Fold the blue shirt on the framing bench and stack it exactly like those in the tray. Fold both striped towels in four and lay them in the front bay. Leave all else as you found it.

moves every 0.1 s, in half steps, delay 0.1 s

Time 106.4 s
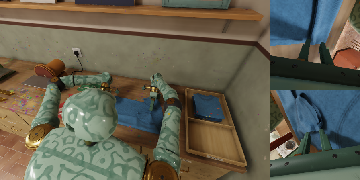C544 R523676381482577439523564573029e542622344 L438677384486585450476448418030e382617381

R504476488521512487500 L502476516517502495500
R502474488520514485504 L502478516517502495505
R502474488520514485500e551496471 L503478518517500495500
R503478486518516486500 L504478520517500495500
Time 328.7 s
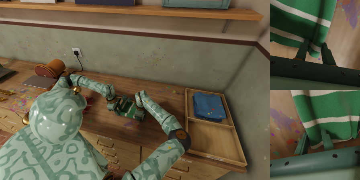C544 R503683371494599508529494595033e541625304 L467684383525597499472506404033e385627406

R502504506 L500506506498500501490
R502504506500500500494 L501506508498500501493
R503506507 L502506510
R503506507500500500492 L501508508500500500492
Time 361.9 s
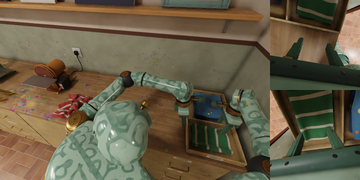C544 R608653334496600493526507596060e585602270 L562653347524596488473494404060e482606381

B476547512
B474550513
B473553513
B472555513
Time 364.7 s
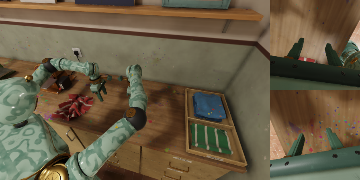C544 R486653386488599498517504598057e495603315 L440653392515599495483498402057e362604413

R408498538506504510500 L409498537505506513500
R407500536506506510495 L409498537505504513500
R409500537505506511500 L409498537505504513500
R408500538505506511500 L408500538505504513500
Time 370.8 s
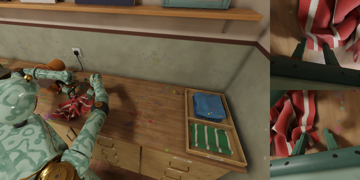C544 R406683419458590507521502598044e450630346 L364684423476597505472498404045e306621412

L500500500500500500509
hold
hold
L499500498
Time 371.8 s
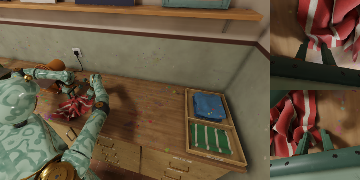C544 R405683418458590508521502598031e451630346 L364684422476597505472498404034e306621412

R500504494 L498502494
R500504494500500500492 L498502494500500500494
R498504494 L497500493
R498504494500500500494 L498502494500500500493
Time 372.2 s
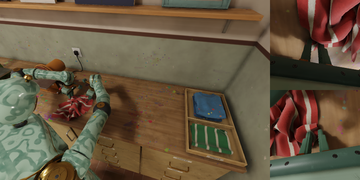C544 R405683417458590508521501598017e453630345 L364684421476597505472498404018e306621412

R497504493 L498502494
R498504494499500498497 L498502494500500500496
R498504494 L497502493
R498504494500500500495 L498502494500500500495
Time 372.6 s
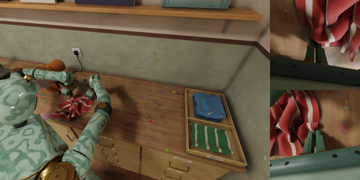C544 R405683416458590508521501598007e455630345 L363684420476597505472498404005e305621412

R499504492 L498502494
R500504494 L498502494
L498502494
R498504496
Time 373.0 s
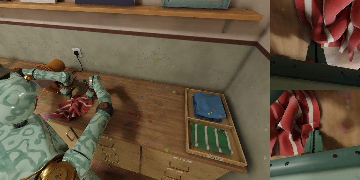C544 R405683415458590508521501598002e456631344 L363684419476597505472498404002e305621411

hold
hold
hold
R502486495499500498500 L503484501499500498500
R503466492501502497500 L505464502501500497500
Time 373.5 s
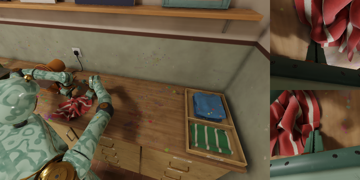C544 R405683415458590508522501598002e457631344 L363684419476597505472498404002e305621411

R505452491501502497500 L506450504
R508448488501504497500 L508448503503502497500
R514446481500512494500 L514446507503508497500
R523444471501520491500 L521442509504514494500
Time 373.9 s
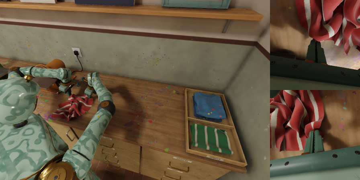C544 R406676414460591509523500597002e460625343 L364677419478597506472499404002e304618411

R526442463501522491500 L527440508504518494500
R528442463501522491500e543462478 L527440508504520494500
R527442465498524490500 L528440510506520493500
R527444465498524490500 L526440511506520493500
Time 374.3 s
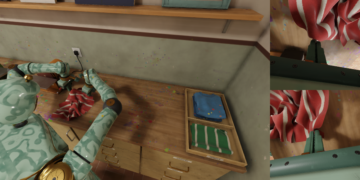C544 R411663407468593516538497593002e470617339 L369664422483598511460503408002e307613411

R526442463498524490500 L525440509504520494500
R526442463499524492500 L527438508506522493500
R522436463500526494500 L532434510507524495500
R516432461500528494500 L535430512507526495500
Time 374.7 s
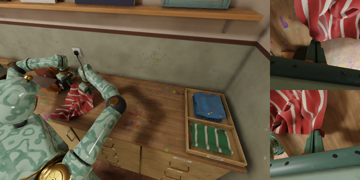C544 R417651400478595520553494585002e475607334 L375651424490598516448509415002e309608411

R514428460500528496500 L538428513507528497500
R514428460500528496500 L538428513507530497500
R514428462498530496500 L539428512507530497500
R514428462498530496500 L539428512507530495500
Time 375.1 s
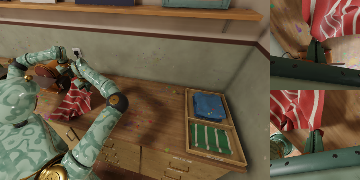C544 R420637392486596525569491572002e478596328 L382637427496597522432514428002e315602412

R512426461498528496500 L539426512508528494500
R513428458500528496500 L539426512509528496500
R514428460500530496500 L539428510507528497500e530460490
R511428463500530496500 L539430510507530497500
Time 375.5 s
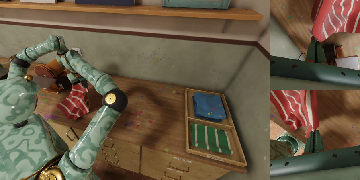C544 R423622384494596527582490556002e478585321 L391621430504596527419519444002e322596412

R496438476500530500500 L535440512507530501500
R481452491501530502500 L531454511507530506500e536476494
R472460501500530504500 L531462511508528508500e535474490
R470458501502528506500 L532462510508528508500e537478491
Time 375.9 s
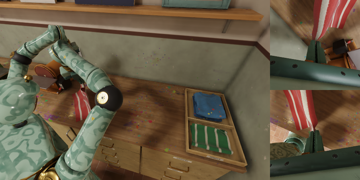C544 R422609378500596528592489537002e474576317 L398609432508595529409519463002e330589410

R470458501502528506500 L532462509508530508500e539478490
R472458501504530505500 L532462509506530508500e536476487
R472458501502530506500 L530462509506530508500e538478487
R470458501502530506500 L532462509508530508500e540480486
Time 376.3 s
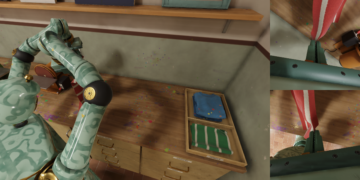C544 R416601379503596529598492517002e465571317 L405602435508594532402514484002e338584407

R472460501502530506500 L533462506508530508500e541480483
R472458501504530505500 L532460509508528508500
R472456501504530505500 L530460509508528508500
R472458501502530504500 L532462509508530508500
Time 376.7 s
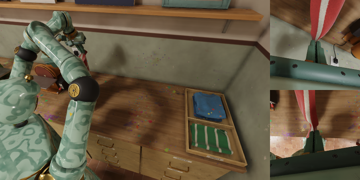C544 R411592379505595530600496495002e456567316 L412594437509594533400508505002e347580404

R472460501502530504500 L532462509506530510500e550482475
R474462500502528506500 L530464509506528508500
R481474497503518503500 L519474505506516504500
hold
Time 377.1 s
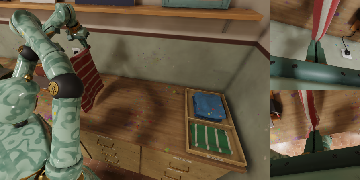C544 R405584380508595530597500474002e444563315 L418586439510593534403501526002e357577399

hold
L497502503502500499500
hold
L498500501
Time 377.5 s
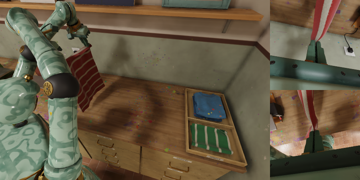C544 R404582380509595530596500471002e442563315 L419585439511593535404500528002e359576399

hold
hold
hold
hold
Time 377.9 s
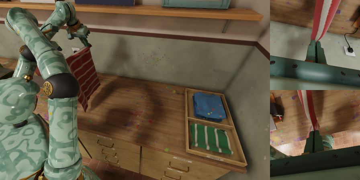C544 R404582380509595530596500471002e442563315 L419585439511593535404500529002e359576399

hold
hold
hold
hold
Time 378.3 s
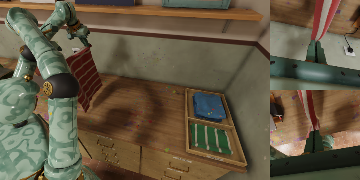C544 R404582380509595530596500471002e442563315 L419585439511593535404500529002e359576399

hold
hold
hold
hold
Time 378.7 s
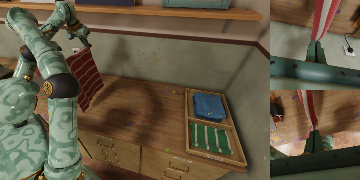C544 R404582380509595530596500471002e442563315 L419585439511593535404500529002e359576399

hold
hold
hold
hold
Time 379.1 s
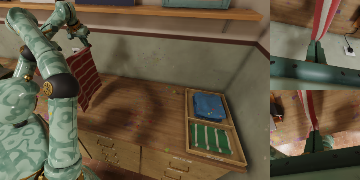C544 R404582380509595530596500471002e442563315 L419585439511593535404500529002e359576399

hold
hold
hold
hold
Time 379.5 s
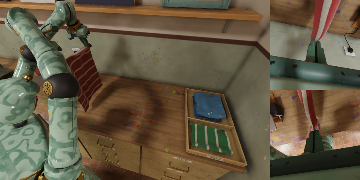C544 R404582380509595530596500471002e442563315 L419585439511593535404500529002e359576399

hold
hold
hold
hold
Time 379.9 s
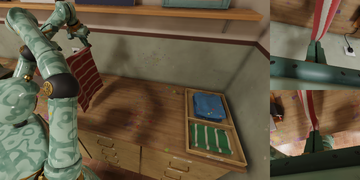C544 R404582380509595530596500471002e442563315 L419585439511593535404500529002e359576399

hold
hold
hold
hold
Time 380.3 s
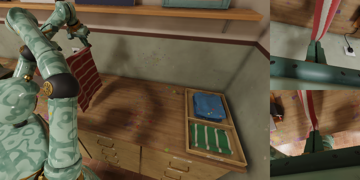C544 R404582380509595530596500471002e442563315 L419585439511593535404500529002e359576399

hold
hold
hold
hold
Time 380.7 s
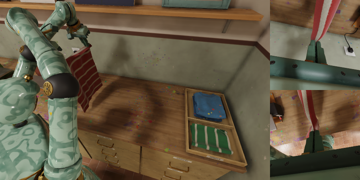C544 R404582380509595530596500471002e442563315 L419585439511593535404500529002e359576399

hold
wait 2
R518520491497498499500 L517520499501500497500
R535540486497498497500 L537540496500500494500
R545552484495500498500 L550550497501498491500
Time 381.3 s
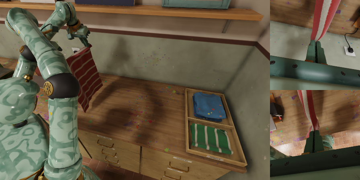C544 R405584379510595530596499471002e444563315 L420586438511593535404501529002e359577399

R544554482495500498500 L550550497501498491500
R541552479494498496500 L546548496501498491500
R540552477496498495500 L546550496501498491500
R541550479e556524501 L546548496501498491500
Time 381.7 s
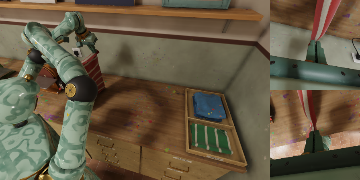C544 R414595377512595528596496471002e457566315 L430596437516593534404506529002e362583403

R541548479495500498500 L545548494501500491500
R538546478494500496500 L543546495503500490500
R538546478 L541546494503498490500
R538546478495498498500 L541544494503498490500
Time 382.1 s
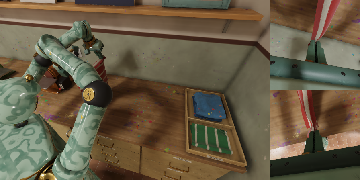C544 R424605375515595527595493471002e468571314 L440605435521592533405512529002e366589405

R540548477495498498500 L543546495501498491500
R540548477494498496500 L542546498501498493500
R540546477 L540546497503496492500
R538546476495500498500 L542546496503498490500
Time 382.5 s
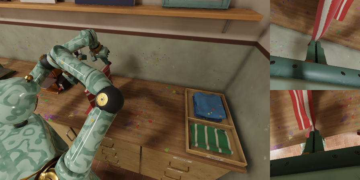C544 R432614372517595526595491471002e477575313 L449615433526591532406517529002e370595407

R538548476494500496500 L542546496503498490500
R538548478 L542546498503498490500
R540546477495498498500 L542544498503496490500
R544544475495498498500 L546542496503496490500e520520496
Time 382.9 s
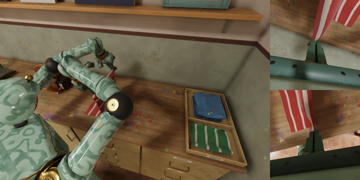C544 R441624370520595524595488471002e484580310 L457624430531590531407522528002e374601407

R545540473494500496500 L548540495503496492500e527520491
R547538472 L548536495503498492500
R548538474495500498500 L548536495503498490500
R548538474495498498500 L550536495503496490500
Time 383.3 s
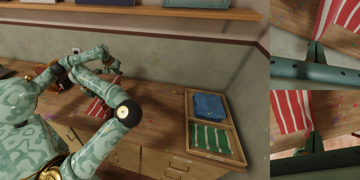C544 R451632367522595523594485471002e492585306 L467632427534589530408526528002e380605405

R546538475 L550538495503496492500
R547538472495500498500 L550536495503496492500
R548538474495500498500 L550536495503496490500
R548538474495500498500 L550536497503496490500
